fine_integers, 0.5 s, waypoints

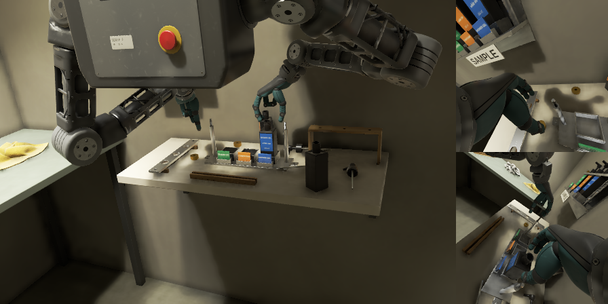R 438 -54 158, 0 1 -100, 6 100 1, 52, tips 15 13 124, 24 80 125, 7 80 126, -10 40 66. L 420 206 137, 11 -8 -99, -81 -58 -4, 66, tips 15 -7 126, 24 -89 126, 6 -88 125, -10 -41 66. Base. Camera -694 -448 545, 83 41 -38, 40 -91 -10
43792,-5396,15823,-989,-31391,-192,5157,1496,1347,12436,2408,8013,12543,655,7994,12564,-1003,4014,6583,41968,20595,13708,27668,-14216,2176,6630,1544,-711,12578,2376,-8865,12553,637,-8817,12537,-985,-4052,6637,0,0,0

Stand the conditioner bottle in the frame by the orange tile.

42903,-11311,17634,-6806,-30611,-17,5114,1483,1374,12435,2410,8059,12537,654,8014,12563,-1004,4005,6582,43428,15114,14827,25216,-19611,1517,6028,1534,-1006,12481,2387,-8333,12534,637,-8287,12488,-984,-4052,6542,1,-10,3
